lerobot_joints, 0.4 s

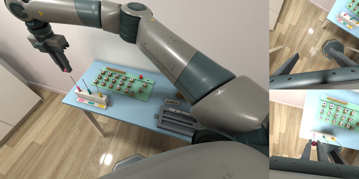R joints 95 -6 -83 66 -88 97 -75, 628 148 253, 0 0 -100, -54 -84 0, 20. L joints 118 76 -85 117 -68 115 -134, 424 458 389, 0 0 -100, 0 -100 0, 128. Torso joints 824. Base. Camera 126 -22 633, 56 -21 -80, -35 -94 0
{"right_j1.pos": 94.7, "right_j2.pos": -5.8, "right_j3.pos": -83.5, "right_j4.pos": 66.2, "right_j5.pos": -88.4, "right_j6.pos": 97.3, "right_j7.pos": -74.7, "right_grip.pos": 16, "left_j1.pos": 117.9, "left_j2.pos": 76.1, "left_j3.pos": -85.0, "left_j4.pos": 116.6, "left_j5.pos": -68.3, "left_j6.pos": 115.1, "left_j7.pos": -134.3, "left_grip.pos": 100, "t1.pos": 824.3, "forward.pos": 0.0, "left.pos": 0.0, "turn_left.pos": 0.0}

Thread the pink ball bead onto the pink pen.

{"right_j1.pos": 92.5, "right_j2.pos": -5.6, "right_j3.pos": -84.8, "right_j4.pos": 66.8, "right_j5.pos": -89.8, "right_j6.pos": 95.4, "right_j7.pos": -74.4, "right_grip.pos": 12, "left_j1.pos": 117.9, "left_j2.pos": 76.1, "left_j3.pos": -85.0, "left_j4.pos": 116.6, "left_j5.pos": -68.3, "left_j6.pos": 115.1, "left_j7.pos": -134.3, "left_grip.pos": 100, "t1.pos": 824.3, "forward.pos": 0.1, "left.pos": 0.1, "turn_left.pos": 0.0}
